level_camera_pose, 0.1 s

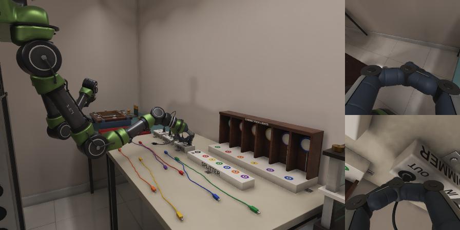R 86 378 1186, 48 80 37, -87 35 36, 0, tips 0 -8 143, 12 -22 97, -12 12 143. L -662 243 1587, -77 58 28, 55 39 73, 0, tips 0 11 145, 12 21 98, -12 -25 146. Base. Camera 419, 0 19 98, 100 0 0
R521595547548580537413535536000t500500500i500500500m500500500 L335561647423558528555539573000t500500500i500500500m500500500 B500500500

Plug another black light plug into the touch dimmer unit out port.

R522594547547581536413534536000t500515493m500478488 L335561647423557528555539573000t500500501
